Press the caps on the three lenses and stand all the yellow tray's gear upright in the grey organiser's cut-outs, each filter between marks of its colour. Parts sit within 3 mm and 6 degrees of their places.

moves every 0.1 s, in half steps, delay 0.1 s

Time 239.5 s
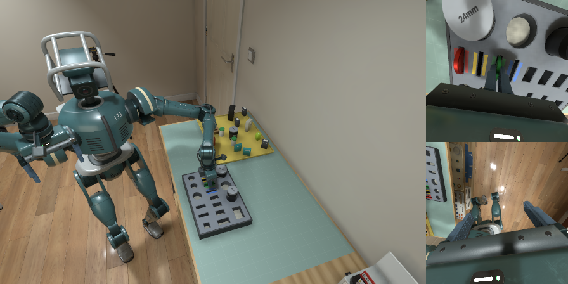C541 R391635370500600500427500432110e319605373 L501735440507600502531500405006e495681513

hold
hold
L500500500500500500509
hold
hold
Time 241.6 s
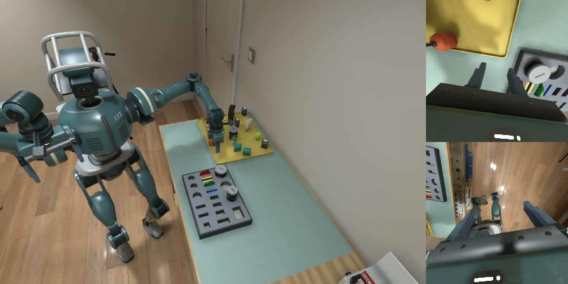C541 R391635370500600500427500432110e319605373 L510720494503600501525500403047e472656559

L517502612501504502500e436464545
L519504611499504503500
L519506611
L519508611501504502500
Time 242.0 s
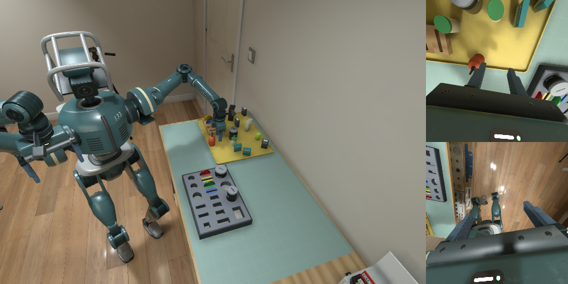C541 R391635370500600500427500432110e319605373 L514721518502600500523500403047e460648567

L517510610501504502500
L518514607501504502500e469494515
L515520599
L510522576500502500500
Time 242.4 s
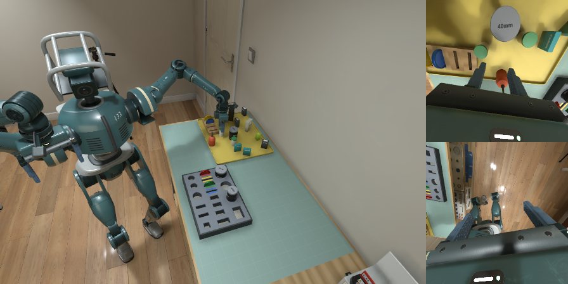C541 R391635370500600500427500432110e319605373 L517724540500600501520500402047e453646570

L507522548500502500500
L503516524
hold
L501502502
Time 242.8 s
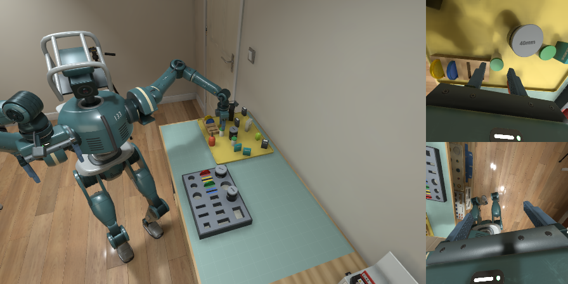C541 R391635370500600500427500432110e319605373 L518727547500600500519500402047e452646571

hold
hold
L500512500
L502526499
L502536499
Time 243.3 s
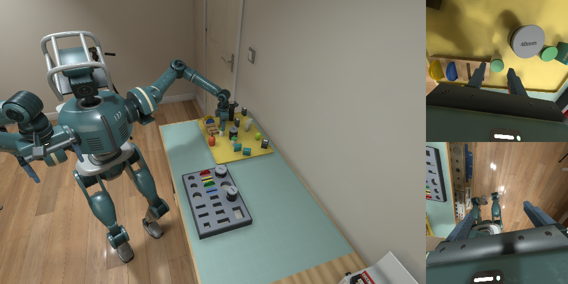C541 R391635370500600500427500432110e319605373 L518730547500600501519500402047e453647570

L500538500
L500530500
L498518501
L500508500
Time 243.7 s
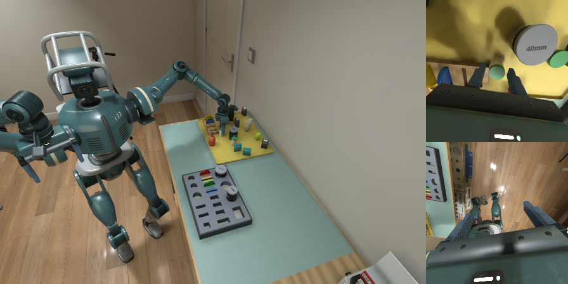C541 R391635370500600500427500432110e319605373 L519736547500600500519500402047e455648569

hold
hold
L500500500501500502480
hold
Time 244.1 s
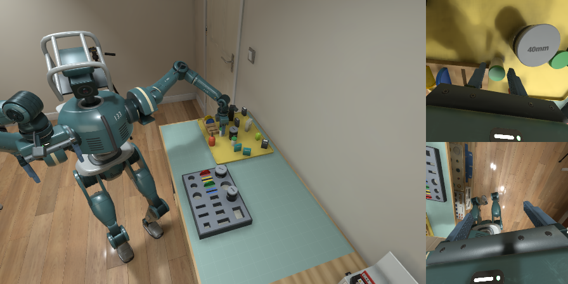C541 R391635370500600500427500432110e319605373 L518736547500600501519501402044e456648569

hold
hold
hold
hold
L500500500500500500495
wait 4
L500484500
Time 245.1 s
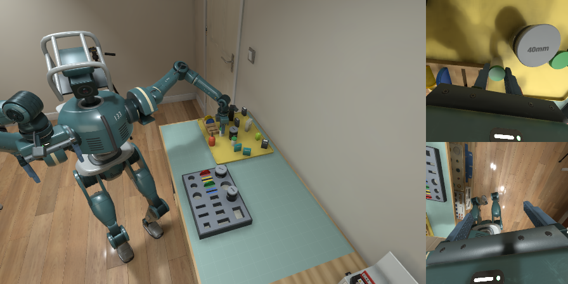C541 R391635370500600500427500432110e319605373 L518736547500600501519501402032e456648569

L500466500
L500436496e478492509
L494414487
L488406470
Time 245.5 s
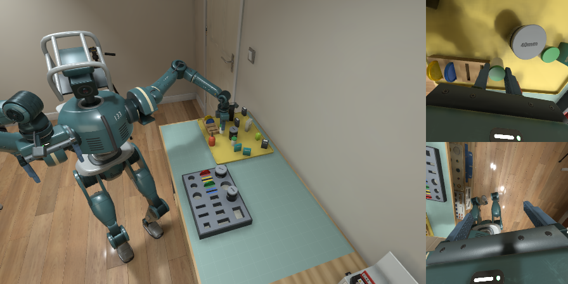C541 R391635370500600500427500432110e319605373 L518724546500600501520501402032e452646571

L479414452
L472428430
L465444415
L461464409e511502495
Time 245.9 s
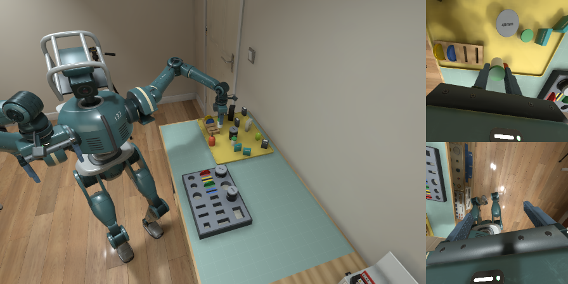C541 R391635370500600500427500432110e319605373 L513709532500600501520501402032e450643571

L459478403e520510494
L459488398e531514490
L459496398e539516487
L458504401e550520478
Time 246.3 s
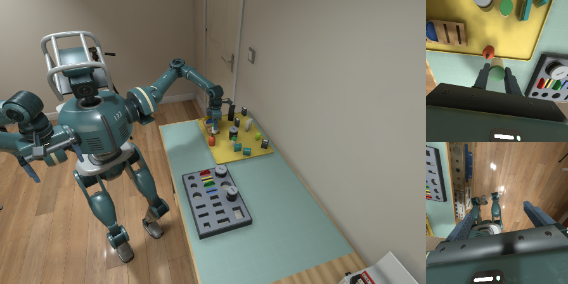C541 R391635370500600500427500432110e319605373 L504705512500600501520501402032e456645568

L457508399e558528472
L458514401
L460516400
L459520403
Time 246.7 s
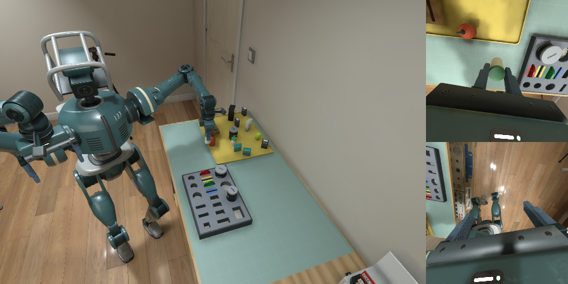C541 R391635370500600500427500432110e319605373 L495708491500600501519501402032e470652561

L459524403
L459528403
L461530404
L461536404
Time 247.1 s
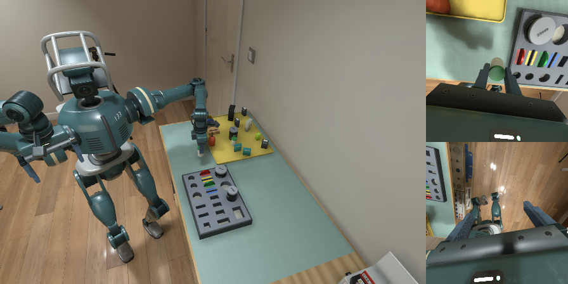C541 R391635370500600500427500432110e319605373 L487714471500600501520501402032e485666545

L463540408
L466542417
L469542429e522544422
L480536453
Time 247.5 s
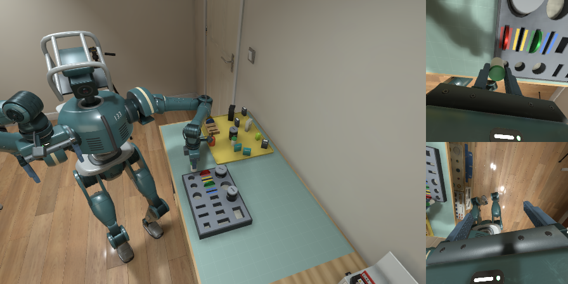C541 R391635370500600500427500432110e319605373 L479722453500600501520501402032e492679526

L491526475
L496514490
hold
hold
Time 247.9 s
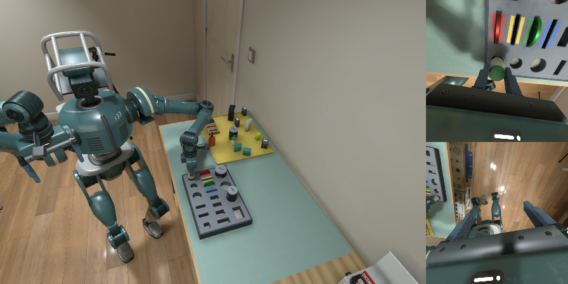C541 R391635370500600500427500432110e319605373 L478726450500600501520500402032e492681522

hold
L500502500499502498500
L500506500
L501512502
L501516502
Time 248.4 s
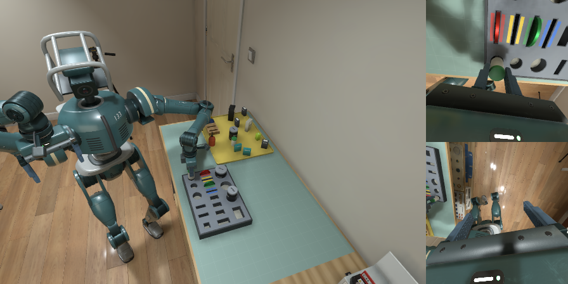C541 R391635370500600500427500432110e319605373 L478727450501600500519500402032e492681523

L500522500
L500526500
L500528500
L500528500
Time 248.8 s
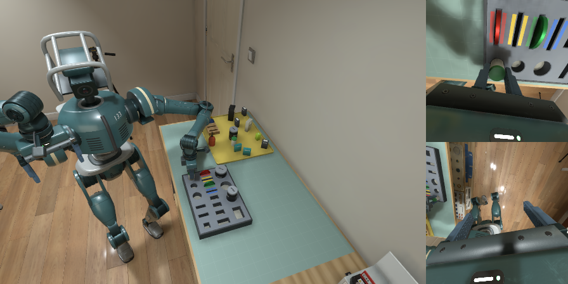C541 R391635370500600500427500432110e319605373 L478732450501600500519500402032e492683523

L500522500
L500514500
hold
hold
